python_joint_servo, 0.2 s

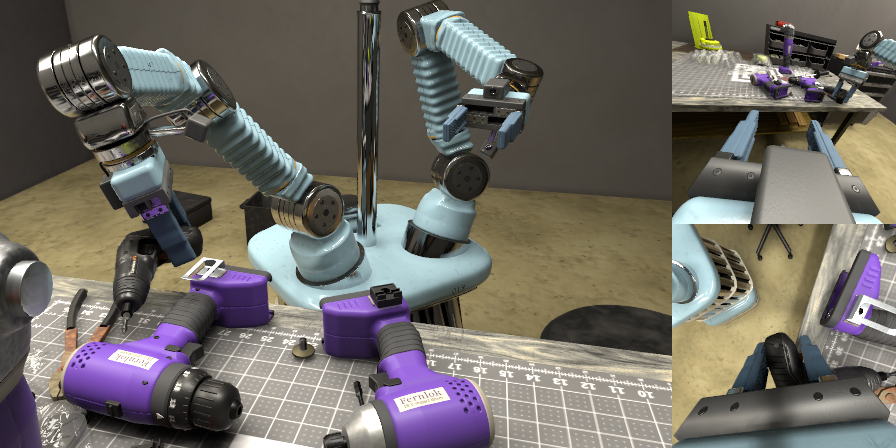R joints 75 19 54 57 164 -108 -101, 380 -539 60, 5 33 -94, 95 -29 -5, 46. L joints -115 36 -100 122 109 54 -107, 431 -111 153, 49 -85 -16, -87 -50 0, 70. Torso joints 250. Camera 1037 -686 366, -80 45 -40, 49 87 -1
right.servo_j([1.311, 0.338, 0.950, 0.992, 2.862, -1.881, -1.765])
right.gripper.move(0.046)
left.servo_j([-2.003, 0.630, -1.751, 2.123, 1.905, 0.950, -1.866])
left.gripper.move(0.070)
torso.move(0.250)

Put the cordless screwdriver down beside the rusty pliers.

right.servo_j([1.307, 0.364, 0.956, 1.022, 2.841, -1.833, -1.756])
right.gripper.move(0.036)
